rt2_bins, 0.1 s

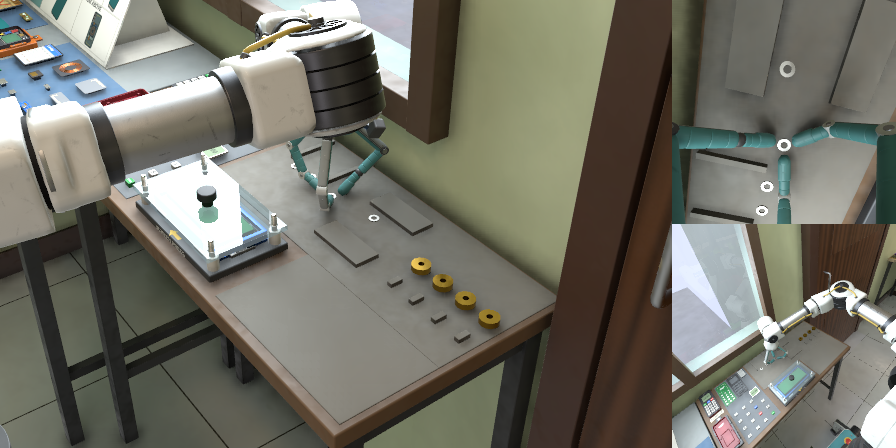R 624 54 -19, 0 0 -100, -98 18 0, 22, tips 0 -17 168, 15 9 167, -15 9 167. Base. Camera 42 -926 782, 42 69 -59, 86 -51 1

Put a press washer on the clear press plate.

0 128 128 128 128 128 128 223 128 128 128 128 128 128 128 128 128 128 128 128
